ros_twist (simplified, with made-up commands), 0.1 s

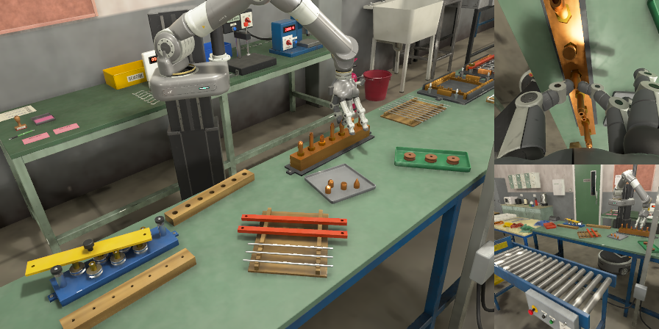R 143 616 122, 1 0 -100, 94 35 1, 5, tips 0 -17 174, 30 105 172, 0 12 175, -30 102 174. Base. Camera 1590 192 801, -87 2 -50, 7 99 -9

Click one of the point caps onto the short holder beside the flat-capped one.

twist: {linear: {x: 0.006, y: 0.005, z: -0.039}, angular: {x: 0.00, y: 0.00, z: 0.00}}
gripper: {position: 0.000}
thumb: {thumb_x: 0.000, thumb_y: 0.000, thumb_z: 0.000}
index: {index_x: 0.000, index_y: -0.035, index_z: 0.014}
middle: {middle_x: 0.000, middle_y: 0.000, middle_z: 0.000}
ring: {ring_x: 0.000, ring_y: 0.000, ring_z: 0.000}
cmd_vel: {linear: {x: 0.000, y: 0.000}, angular: {z: 0.00}}
